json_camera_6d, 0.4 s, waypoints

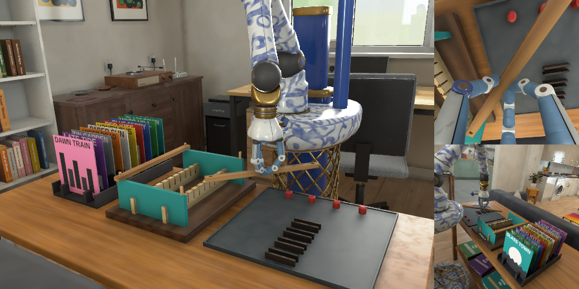R 128 68 1016, 2 95 32, 30 30 -91, 13, tips 0 -21 147, 6 9 143, -6 9 143. Base. Camera 502, -4 -95 -30
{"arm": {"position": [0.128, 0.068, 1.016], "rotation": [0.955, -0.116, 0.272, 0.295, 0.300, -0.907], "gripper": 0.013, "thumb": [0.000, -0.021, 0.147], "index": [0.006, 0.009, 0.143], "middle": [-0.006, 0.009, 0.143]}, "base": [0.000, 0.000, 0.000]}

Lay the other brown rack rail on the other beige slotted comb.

{"arm": {"position": [0.045, 0.040, 1.023], "rotation": [0.738, -0.227, 0.635, 0.675, 0.239, -0.698], "gripper": 0.000, "thumb": [0.000, -0.001, 0.137], "index": [-0.005, -0.003, 0.134], "middle": [0.005, -0.003, 0.134]}, "base": [0.000, 0.000, 0.000]}
